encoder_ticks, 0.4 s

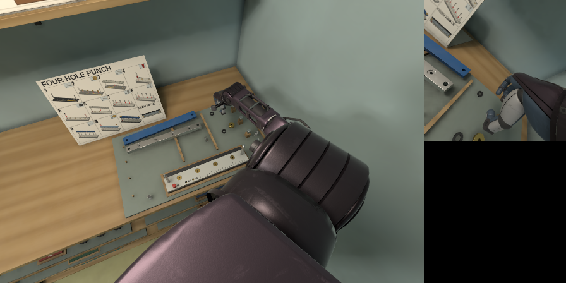R joints 0 41 5 75 32 -47 17, 435 -479 126, 0 0 -100, 90 -44 0, 21, tips 14 15 91, 14 61 92, 5 37 63, -9 34 56, -18 33 50. Torso joints 880. Base. Head -48 60. Camera 94 -53 784, 33 -37 -87, -75 -67 0
2048,2518,2108,2905,2407,1518,2239,21,14,15,91,14,61,92,5,37,63,-9,34,56,-18,33,50,880,0,0,2048,1498,2733

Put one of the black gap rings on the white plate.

2150,2457,2102,2801,2270,1508,2331,21,13,14,90,14,61,91,5,37,62,-9,34,55,-18,33,50,880,0,0,2048,1500,2732
